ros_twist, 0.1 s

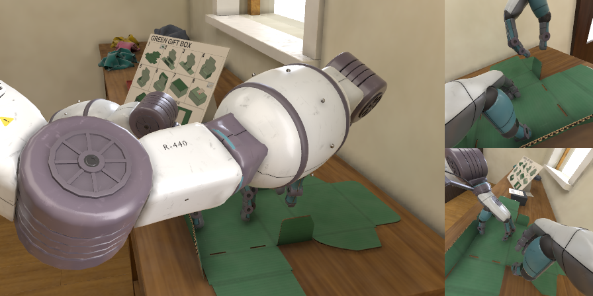R 762 -129 123, -21 -4 -98, 23 97 -9, 30, tips 21 33 153, 30 83 155, 6 83 154. L 668 -16 25, 2 -24 -97, -100 5 -3, 81, tips 22 -6 154, 30 -105 155, 6 -110 154. Base. Camera 406 -845 535, 28 88 -38, 95 -30 -1

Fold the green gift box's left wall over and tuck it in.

right_twist: {linear: {x: 0.100, y: 0.010, z: -0.027}, angular: {x: -0.05, y: 0.26, z: 0.71}}
right_gripper: {position: 0.029}
right_thumb: {thumb_x: 0.000, thumb_y: 0.000, thumb_z: 0.000}
right_index: {index_x: 0.000, index_y: 0.000, index_z: 0.000}
right_middle: {middle_x: 0.000, middle_y: 0.000, middle_z: 0.000}
left_twist: {linear: {x: 0.000, y: 0.000, z: 0.000}, angular: {x: 0.00, y: 0.00, z: 0.00}}
left_gripper: {position: 0.057}
left_thumb: {thumb_x: 0.002, thumb_y: 0.011, thumb_z: 0.000}
left_index: {index_x: 0.000, index_y: -0.015, index_z: 0.000}
left_middle: {middle_x: 0.000, middle_y: 0.000, middle_z: 0.000}
cmd_vel: {linear: {x: 0.000, y: 0.000}, angular: {z: 0.00}}
